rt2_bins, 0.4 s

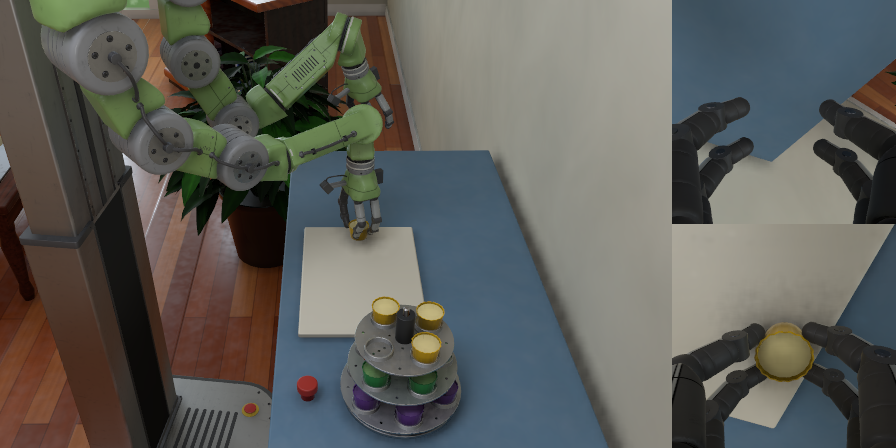R 427 176 41, 0 0 -100, -51 86 0, 28, tips 18 -22 146, 18 22 146, -18 22 146, -18 -21 147. L 437 432 172, 27 21 -94, -62 78 0, 54, tips 19 35 146, 18 -35 147, -18 -34 146, -18 34 146. Base. Camera 518 -1054 919, -9 81 -58, 99 12 0

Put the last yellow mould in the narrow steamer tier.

0 128 121 160 128 128 128 232 128 131 127 128 124 126 128 124 127 128 132 126 128 128 128 128 128 128 146 128 128 128 128 128 128 128 128 128 128 128 128 128 128 128
